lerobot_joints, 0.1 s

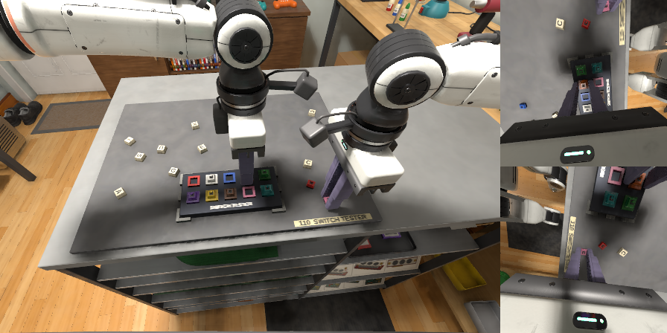R joints 96 45 -94 122 94 -88 -20, 367 -155 31, 0 0 -100, 99 14 0, 15. L joints 103 15 -100 97 102 -82 -3, 417 9 48, 0 0 -100, -99 -11 0, 25. Torso joints 350. Base. Head 0 52. Camera 145 0 412, 62 0 -79, 0 -100 0
{"right_j1.pos": 95.9, "right_j2.pos": 44.5, "right_j3.pos": -93.6, "right_j4.pos": 122.4, "right_j5.pos": 93.8, "right_j6.pos": -88.2, "right_j7.pos": -20.3, "right_grip.pos": 12, "left_j1.pos": 103.5, "left_j2.pos": 14.6, "left_j3.pos": -99.8, "left_j4.pos": 96.9, "left_j5.pos": 102.3, "left_j6.pos": -82.0, "left_j7.pos": -3.5, "left_grip.pos": 20, "t1.pos": 350.3, "forward.pos": 0.0, "left.pos": 0.0, "turn_left.pos": 0.0, "pan.pos": 0.0, "tilt.pos": 51.9}

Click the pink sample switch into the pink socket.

{"right_j1.pos": 95.9, "right_j2.pos": 44.5, "right_j3.pos": -93.6, "right_j4.pos": 122.5, "right_j5.pos": 93.8, "right_j6.pos": -88.2, "right_j7.pos": -20.3, "right_grip.pos": 10, "left_j1.pos": 105.2, "left_j2.pos": 14.5, "left_j3.pos": -98.0, "left_j4.pos": 96.0, "left_j5.pos": 104.2, "left_j6.pos": -84.3, "left_j7.pos": -4.0, "left_grip.pos": 20, "t1.pos": 350.3, "forward.pos": 0.0, "left.pos": 0.0, "turn_left.pos": 0.0, "pan.pos": 0.0, "tilt.pos": 51.9}
